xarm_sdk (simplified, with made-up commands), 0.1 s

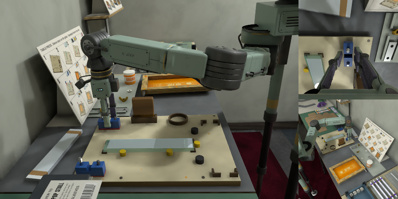R 743 166 53, 0 0 -100, 1 -100 0, 34. Base. Camera 529 888 454, 9 -90 -42, -100 -7 -7
arm.set_servo_cartesian([743.2, 166.0, 53.4, 179.9, 0.0, 0.4])
arm.set_gripper_position(238)
base.move(0.0, 0.0, 0.0)

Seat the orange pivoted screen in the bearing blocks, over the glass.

arm.set_servo_cartesian([743.2, 166.1, 57.5, 179.9, 0.0, 0.5])
